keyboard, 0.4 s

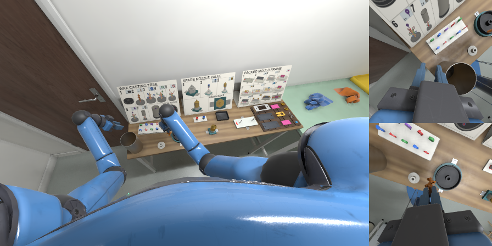R -102 710 368, -7 100 7, 76 1 66, 8. L -420 692 386, 28 91 32, 75 0 -66, 27. Base. Camera 875, 0 86 51, 100 0 0

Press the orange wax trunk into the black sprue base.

R> d59 f7 w35 k3 q8 l3 x8
